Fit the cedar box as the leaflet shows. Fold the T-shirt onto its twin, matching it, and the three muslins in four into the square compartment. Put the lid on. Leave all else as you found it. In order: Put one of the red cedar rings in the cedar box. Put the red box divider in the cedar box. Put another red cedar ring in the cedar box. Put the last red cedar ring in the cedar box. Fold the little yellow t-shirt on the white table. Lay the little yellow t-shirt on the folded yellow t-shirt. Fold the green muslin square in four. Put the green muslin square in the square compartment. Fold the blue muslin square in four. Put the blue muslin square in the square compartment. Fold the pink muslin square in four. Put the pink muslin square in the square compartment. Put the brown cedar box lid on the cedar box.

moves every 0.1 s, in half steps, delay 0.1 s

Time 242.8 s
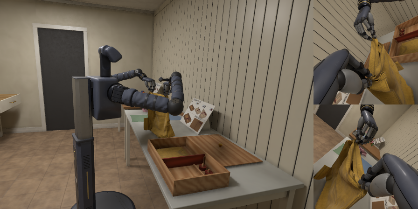C512 R518556604491593535470464589000t512542624i521546624m501551627r488547622l472549609e528559498 L489556646528593478430536562000t514463625i521450626m503453625r488453622l472451609e389543700

R461454472496486502500e502476501 L460456473499512504500
R460458473498486503500 L460458473498512503500
R460464473499488502500 L460462473499512502500
R458474472497490501500 L458474472501512503500
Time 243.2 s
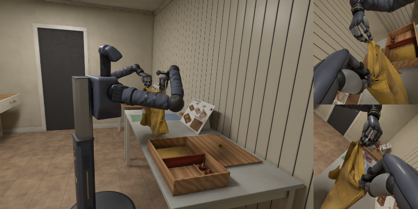C512 R509547597487594532462466586000t512542624i521546624m501551627r488547622l472549609e528554497 L480547640524594475435535568000t514462625i521450626m503453625r488453622l472451609e387540700

R458476472499490502500 L458476472499512502500
R457480471499488502500 L458480472500510500500
R458482472500490500500 L458482472500510500500
R458484472500490500500 L457484471499510502500
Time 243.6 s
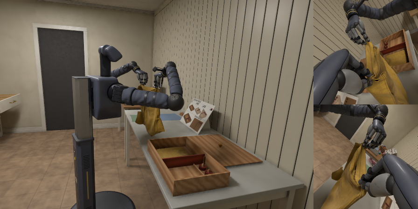C512 R499543591484594530456466583000t512542624i521546624m501551627r488547622l472549609e527553495 L471543634522594474441534573000t514462625i521450626m503453625r488453622l472451609e384539700

R460484473500490500500 L458484472500510500500
R468488479500492500500 L468488479500508500500
R478492486499494502500 L478492486
R490496493 L490496493500502500500
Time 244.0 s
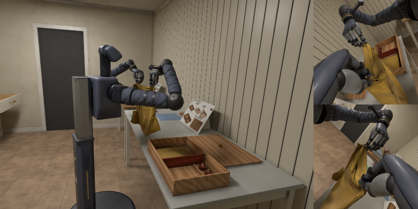C512 R492540587483594529451466580000t512542624i521546624m501551627r488547622l472549609e527552494 L464540630520594472445534576000t514462625i521450626m503453625r488453622l472451609e383539700

R497498498 L498498499500502500500
hold
hold
hold
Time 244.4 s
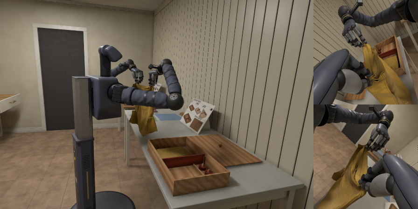C512 R491540586482594529451466580000t512542624i521546624m501551627r488547622l472549609e527552494 L463540629520594472445534576000t514462625i521450626m503453625r488453622l472451609e382538700

hold
hold
hold
hold
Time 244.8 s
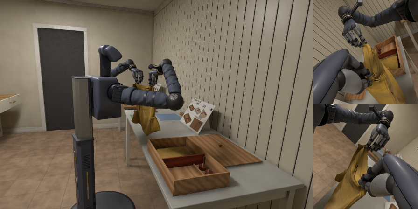C512 R491540586482594529451466580000t512542624i521546624m501551627r488547622l472549609e527552494 L463540629520594472445534576000t514462625i521450626m503453625r488453622l472451609e382538700

hold
hold
hold
hold
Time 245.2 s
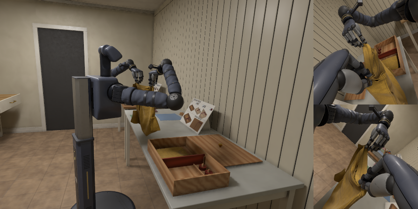C512 R491540586482594529451466580000t512542624i521546624m501551627r488547622l472549609e527552494 L463540629520594472445534576000t514462625i521450626m503453625r488453622l472451609e382538700

hold
hold
hold
hold
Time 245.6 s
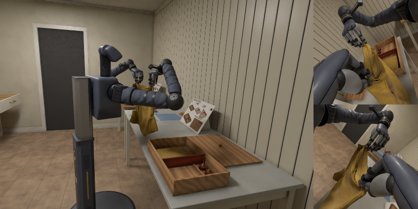C512 R491540586482594529451466580000t512542624i521546624m501551627r488547622l472549609e527552494 L463540629520594472445534576000t514462625i521450626m503453625r488453622l472451609e382538700

hold
hold
hold
hold
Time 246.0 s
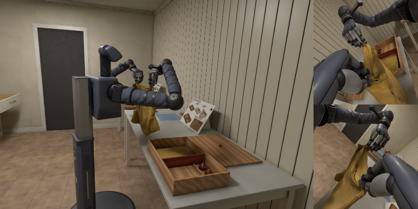C512 R491540586482594529451466580000t512542624i521546624m501551627r488547622l472549609e527552494 L463540629520594472445534576000t514462625i521450626m503453625r488453622l472451609e382538700

hold
hold
hold
hold
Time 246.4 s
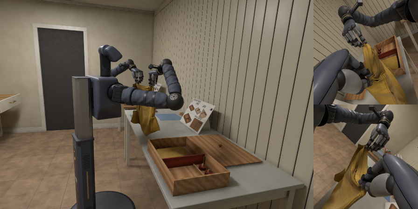C512 R491540586482594529451466580000t512542624i521546624m501551627r488547622l472549609e527552494 L463540629520594472445534576000t514462625i521450626m503453625r488453622l472451609e382538700

hold
hold
hold
hold
hold
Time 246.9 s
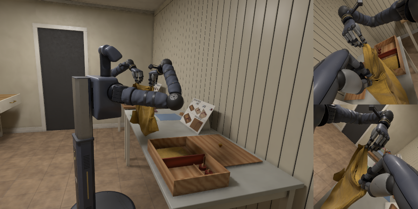C512 R491540586482594529451466580000t512542624i521546624m501551627r488547622l472549609e527552494 L463540629520594472445534576000t514462625i521450626m503453625r488453622l472451609e382538700

hold
hold
hold
hold
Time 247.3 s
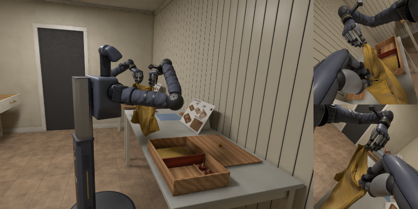C512 R491540586482594529451466580000t512542624i521546624m501551627r488547622l472549609e527552494 L463540629520594472445534576000t514462625i521450626m503453625r488453622l472451609e382538700

hold
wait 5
R493504500 L493504500
R484510502498498499500 L486508500502502501500
R476514503498496499500 L477514502502504501500e478504497
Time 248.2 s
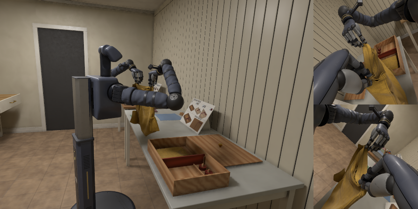C512 R491541586482594529451466580000t512542624i521546624m501551627r488547622l472549609e527552494 L462541629520594472445534577000t514462625i521450626m503453625r488453622l472451609e382539700

R473518504497496498500e502496501 L472520503503504502500e471506497
R473522504 L473522504e473508497
R476522503499498497500 L476524503502502501500e473510497
R483528503 L483526503502502501500
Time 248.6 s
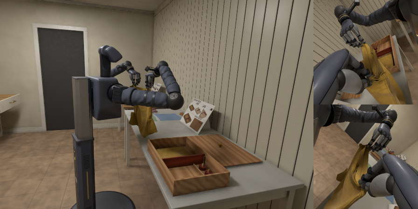C512 R485545587483595526448468580000t512542624i521546624m501551627r488547622l472549609e527551494 L456545630518595474447532578000t514462625i521450626m503453625r488453622l472451609e376540699

R489528505500498500500 L491528503502502501500
R494528506 L495528504
R497528505 L496528507
R498522503 L497522505
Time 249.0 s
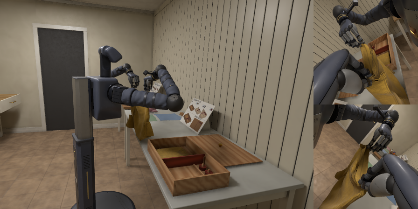C512 R483552588483595526447469579000t512542624i521546624m501551627r488547622l472549609e527555494 L454552631517595474447531579000t514462625i521450626m503453625r488453622l472451609e371543699

R498514503 L498514503
R499508502 L499508502
L500502500
hold
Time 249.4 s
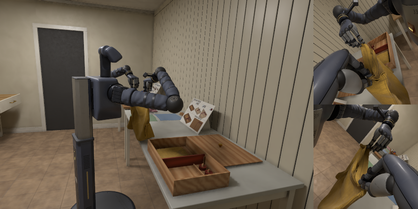C512 R482554589483595526447469579000t512542624i521546624m501551627r488547622l472549609e526556493 L454554632517595474447531579000t514462625i521450626m503453625r488453622l472451609e370544698

hold
hold
B508500500
B523500500
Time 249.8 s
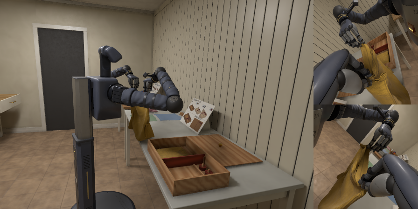C512 R482554589483595526447469579000t512542624i521546624m501551627r488547622l472549609e526556493 L454554631517595474447531579000t514462625i521450626m503453625r488453622l472451609e370544698

B536500500
R513504509 B540500500
B535500500
B521500500
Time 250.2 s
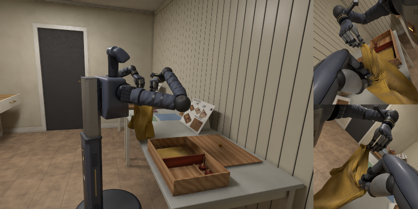C512 R496555598483595526447469579000t512542624i521546624m501551627r488547622l472549609e538556501 L468554641517595474447531579000t514462625i521450626m503453625r488453622l472451609e381544706

hold
hold
hold
hold
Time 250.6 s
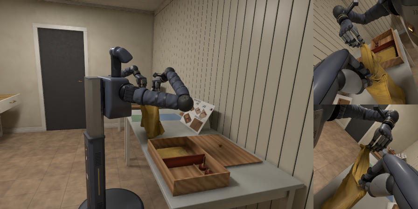C512 R497554598483595526447469579000t512542624i521546624m501551627r488547622l472549609e542556504 L469554641518595474448531579000t514462625i521450626m503453625r488453622l472451609e386544709

hold
hold
hold
hold
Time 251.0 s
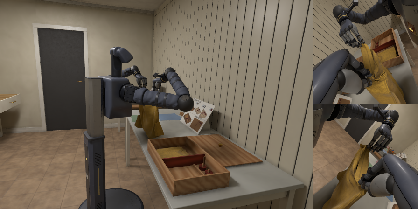C512 R499554599483595526447469579000t512542624i521546624m501551627r488547622l472549609e542556504 L470554642517595474447531579000t514462625i521450626m503453625r488453622l472451609e385544709

hold
hold
hold
R508508506 L508508506
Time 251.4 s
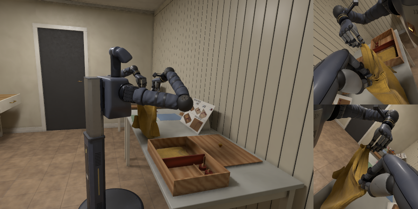C512 R498554599483595526447469579000t512542624i521546624m501551627r488547622l472549609e542556504 L470554642517595474447531579000t514462625i521450626m503453625r488453622l472451609e385544709

R513514509501502498500 L513514509501498498500
R523522515503504499500 L523522515499496497500
R533530519503506499500 L532530521499494497500
R536534522503506499500 L535532523499494497500
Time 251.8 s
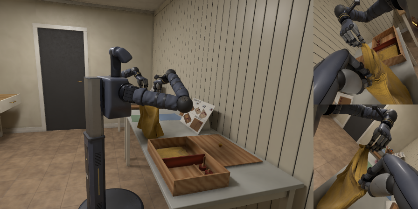C512 R502558602484595528449468580000t512542624i521546624m501551627r488547622l472549609e542557503 L473558644519595474446532578000t514462625i521450626m503453625r488453622l472451609e386545709

R535532523504506498500 L535532523501494496500
R533530522504506498500 L533532522501494496500
R532532521501506498500 L532532521501494496500
R532532521501506498500 L532532521502494497500
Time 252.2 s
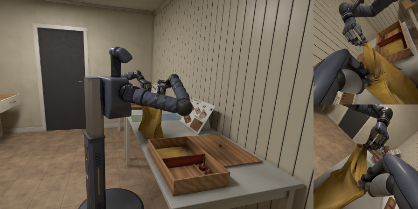C512 R510565607486594530452467581000t512542624i521546624m501551627r488547622l472549609e541562503 L481565650523594475444533575000t514462625i521450626m503453625r488453622l472451609e388548709

R533532522504506498500 L533534522501494498500
R533534522504504498500 L533534522499494497500
R532534521502506497500 L532534521501494496500
R530536520502506497500 L530534520502494497500e511504502
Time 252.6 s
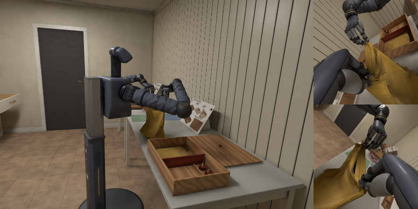C512 R518574612489594533456466583000t512543624i521546624m501551627r488547622l472549609e541566505 L490574655526594477441534573000t514462625i521450626m503453625r488453622l472451609e391552710

R530536520503506499500e498510499 L528536519501494498500
R530536520503506499500 L530536520501494498500
R531536518502506497500 L530536520502494497500
R530536520502506497500 L530536520501494496500
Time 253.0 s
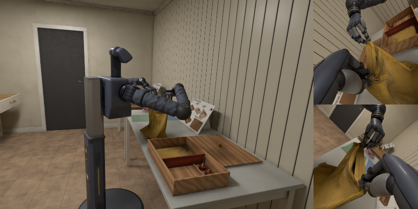C512 R525582617491593535459465584000t512543624i521546624m501551627r488547622l472549609e541569506 L497582659528594479438535570000t514462625i521450626m503453625r488453622l472451609e395554710

R530536520502506497500 L529536522501494496500
R530536520501506498500 L528538519501494498500
R530536520501506498500 L530538520501494498500
R528536519501506498500 L532536521502494497500
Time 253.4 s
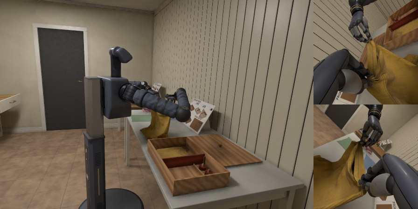C512 R532590621494593536462464585000t512543624i521546624m501551627r488547622l472549609e540573508 L503590664531593481436536568000t514462625i521450626m503453625r488453622l472451609e398557710

R530536520502506497500 L530536520502494497500
R530538520504506498500 L528536519502494497500
R528538519504506498500 L528536519501494498500
R530536520501508498500 L530536520501494498500e520510499
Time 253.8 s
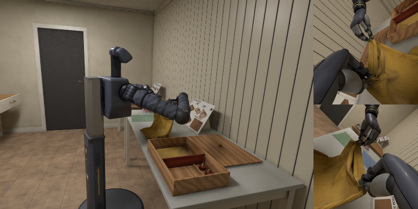C512 R538598625497592538465463586000t512543624i521546624m501551627r488547622l472549609e540576510 L509598668534593483434536566000t514462625i521450626m503453625r488453622l472451609e401560710

R530536520501508498500 L530536520501494498500e520508499
R530536520502506497500 L530536520501494496500
R528536519502506497500 L528536519501494496500
R523526515 L523528515501494498500
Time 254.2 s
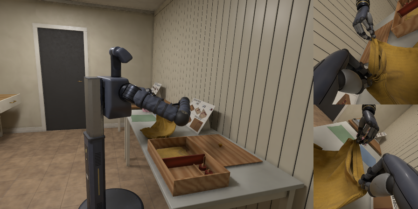C512 R545607631500592539469463587000t512543624i521546624m501551627r488547622l472549609e540581515 L517607673536592485431538562000t514462625i521450626m503453625r488453622l472451609e407565710

R515518510 L515518510
R507508504500502500500 L507508504501498498500
hold
hold
